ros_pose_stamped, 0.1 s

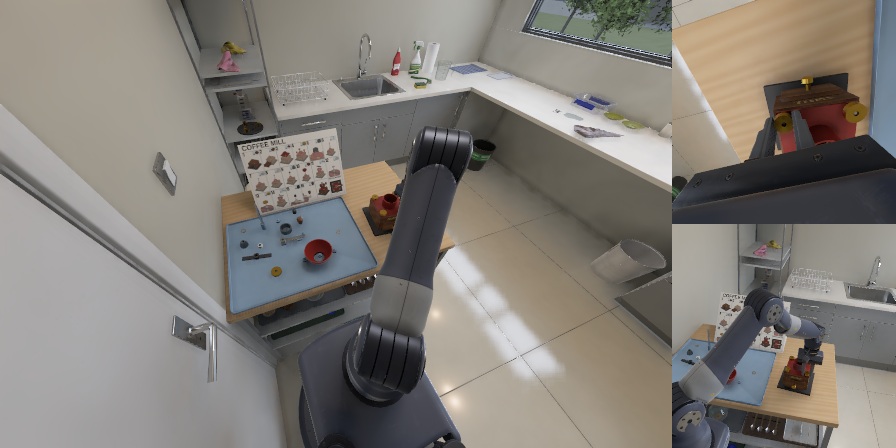R 489 -367 106, -1 0 -100, 0 100 0, 25. Base. Camera 13 123 748, 60 -24 -76, -38 -93 0
pose: {position: {x: 0.4893, y: -0.3672, z: 0.1058}, orientation: {x: 0.001, y: -1.000, z: -0.001, w: 0.003}}
gripper: {position: 0.0249}
base: {forward: 0.0000, left: 0.0000, turn_left: 0.000}

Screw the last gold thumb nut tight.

pose: {position: {x: 0.4891, y: -0.3671, z: 0.1052}, orientation: {x: -0.207, y: -0.978, z: 0.002, w: 0.005}}
gripper: {position: 0.0399}
base: {forward: 0.0000, left: 0.0001, turn_left: 0.000}
